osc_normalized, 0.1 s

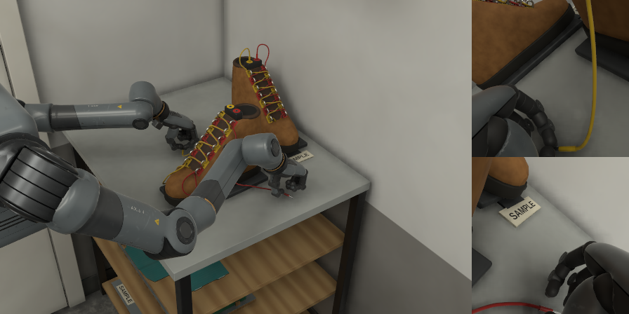R 725 -128 13, 0 1 -100, 100 -4 0, 6, tips 17 30 107, 25 62 109, 6 44 75, -13 40 67. L 623 215 11, -1 -1 -100, -99 15 1, 0, tips 17 -40 107, 24 -53 108, 6 -44 68, -13 -42 60. Base. Camera -99 -944 951, 51 64 -58, 78 -62 0

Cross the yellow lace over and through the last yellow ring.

[0.000, 0.000, 0.000, 0.000, 0.000, 0.000, 0.87, 0.000, 0.000, 0.000, 0.000, 0.000, 0.000, 0.000, 0.000, 0.000, 0.000, 0.000, 0.000, 0.004, -0.019, -0.020, 0.000, 0.000, 0.000, 1.00, 0.000, 0.000, 0.000, 0.000, 0.000, 0.000, 0.000, 0.000, -0.007, 0.000, 0.000, 0.000, 0.000, 0.000, 0.000]
